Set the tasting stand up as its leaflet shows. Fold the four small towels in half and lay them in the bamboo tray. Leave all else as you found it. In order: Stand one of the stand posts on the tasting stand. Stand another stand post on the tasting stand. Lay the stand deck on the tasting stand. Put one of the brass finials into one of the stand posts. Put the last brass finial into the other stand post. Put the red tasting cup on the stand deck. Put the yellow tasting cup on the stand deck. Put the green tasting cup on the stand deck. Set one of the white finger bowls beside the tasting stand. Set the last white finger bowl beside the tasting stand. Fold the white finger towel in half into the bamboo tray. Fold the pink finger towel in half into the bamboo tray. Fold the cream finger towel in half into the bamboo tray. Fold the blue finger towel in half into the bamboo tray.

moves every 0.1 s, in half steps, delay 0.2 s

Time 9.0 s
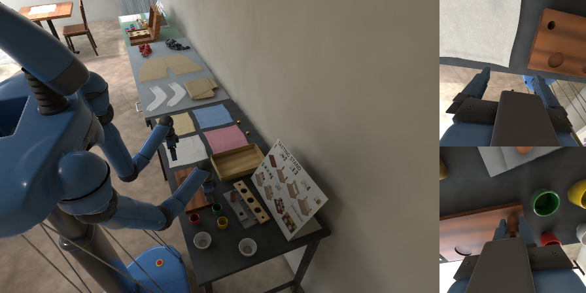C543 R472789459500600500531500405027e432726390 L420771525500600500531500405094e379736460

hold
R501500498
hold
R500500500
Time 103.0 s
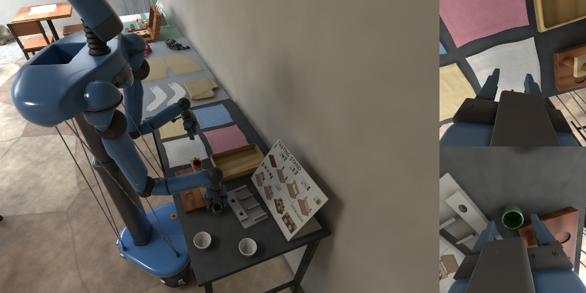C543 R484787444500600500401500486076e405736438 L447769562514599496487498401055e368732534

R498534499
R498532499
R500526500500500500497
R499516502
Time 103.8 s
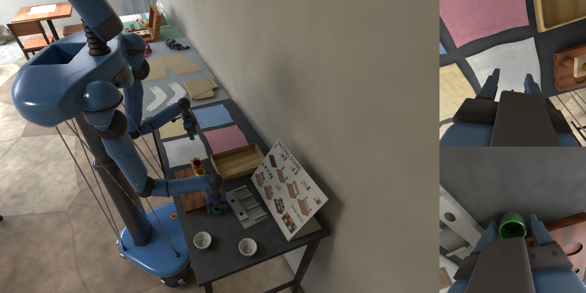C543 R484797444499600500401499486070e405736438 L448769562514599496487498401055e368732534

hold
R500498500500500500494
hold
R500500500500500500494
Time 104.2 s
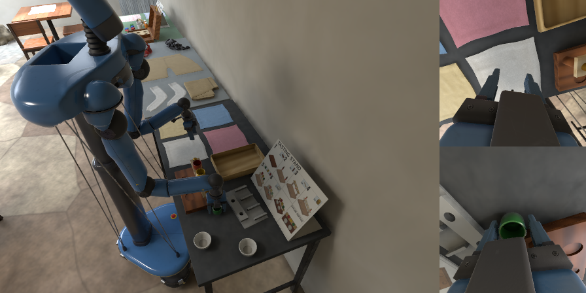C543 R484797444499600500401499486058e405736438 L447769562514599496487498401055e368732534

hold
R500500500501500498494
hold
R498500499500500500494
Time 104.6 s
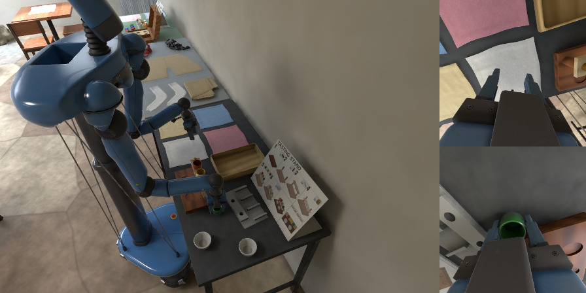C543 R484797444500600500401500486049e404736438 L447769562514599496487498401055e368732534

hold
R500500500500500500494
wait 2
R500492500
R502482501
R504466501
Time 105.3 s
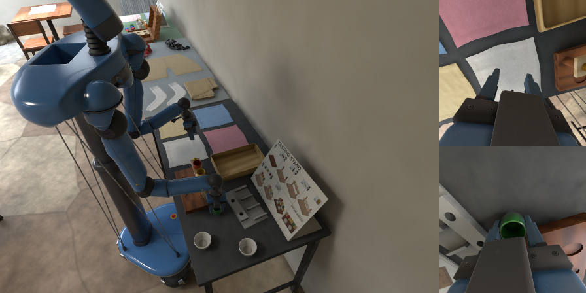C543 R484797444500600500401500486049e404736438 L447769562514599496487498401055e368732534

R508454503
R511450506
R514448514
R523446523
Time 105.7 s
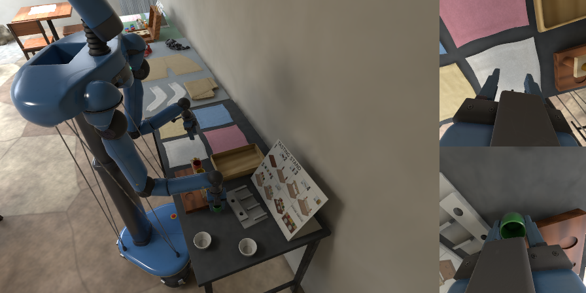C543 R485789445500600500401500486049e406736438 L447769562514599496487498401055e368732534

R526446533
R526450539501498503500
R519456547501494503500
R503468556500490500500
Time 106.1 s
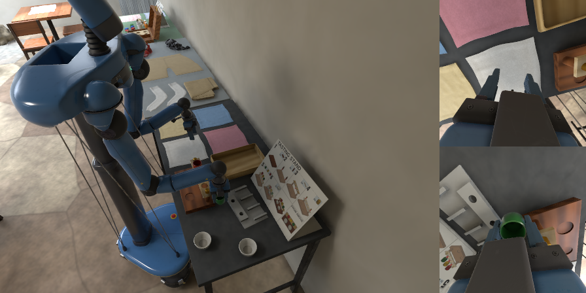C543 R490777451500600500401500486049e414735440 L448769562514599496487498401055e368732534

R488480562500486500500
R480488565500484500500
R476492566500484500500
R469496550502486501500
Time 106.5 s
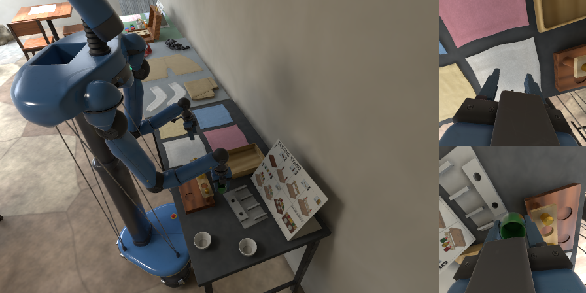C543 R490771464499600500403499477049e416734443 L448769562514599496487498401055e368732534

R460496532502490501500
R453498513
R448498496
R447500487
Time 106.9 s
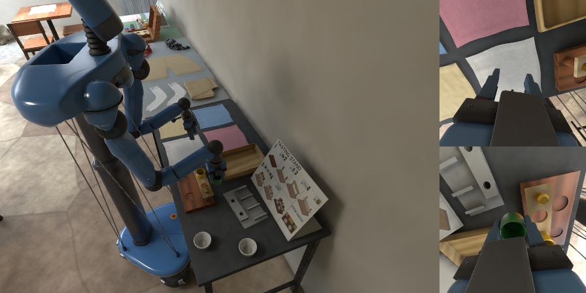C543 R482770474500600500405499468049e411735444 L448769562514599496487498401055e368732534

R450500486
R460502487
R472504490
R487504495
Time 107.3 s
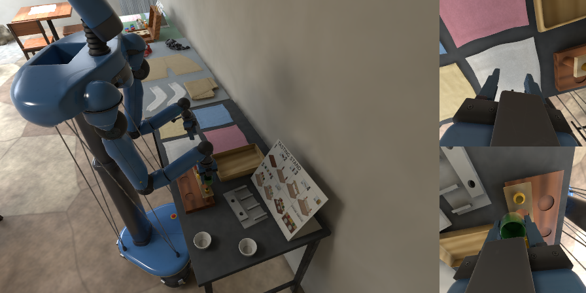C543 R471770471500600500405500469049e401736440 L447769561514599496487498401055e368732534

R496504499
hold
hold
hold
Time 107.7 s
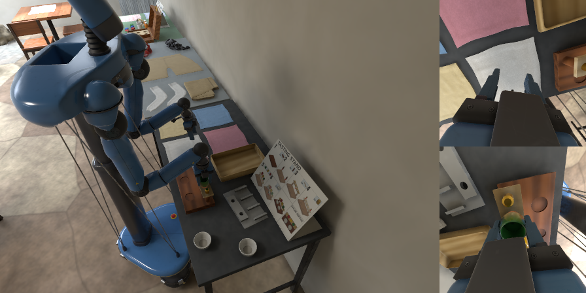C543 R468771470499600500405499469049e399737439 L448769562514599496487498401055e368732534

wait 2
R499500502
R499504502
R498508499
R498510499
R500514500
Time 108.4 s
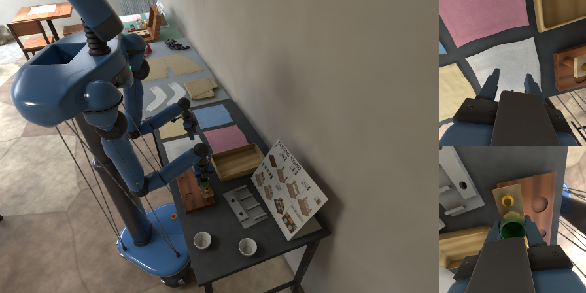C543 R468772470499600500405499469049e399737439 L448769562514599496487498401055e368732534

R500516500
R498514499
R500510500
R500506500
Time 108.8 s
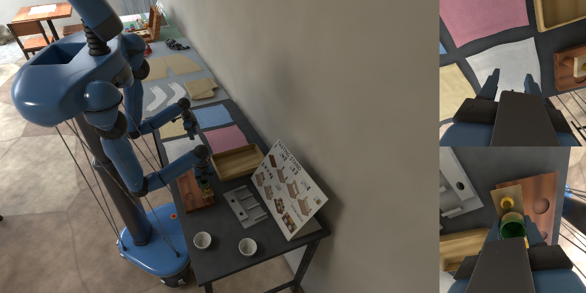C543 R468775470499600500405499469049e398737438 L447769562514599496487498401055e368732534

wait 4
R500502500500500500524
hold
hold
hold
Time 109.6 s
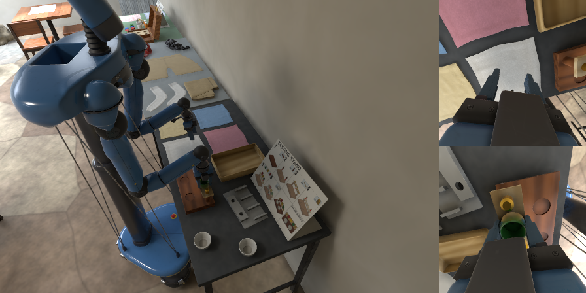C543 R468776470500600500405500469049e398737438 L447769562514599496487498401055e368732534

hold
hold
R500500500500500500503
hold
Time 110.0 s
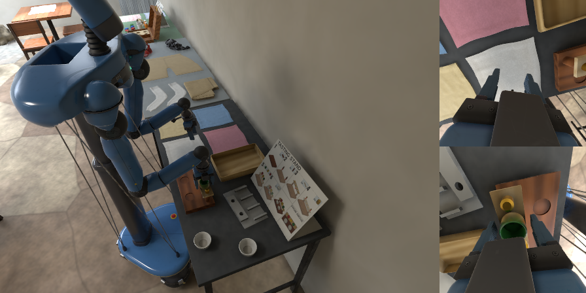C543 R468777470499600500405499469073e398737438 L448769562514599496487498401055e368732534

R501494498
R503488492
R503480486
R504474482
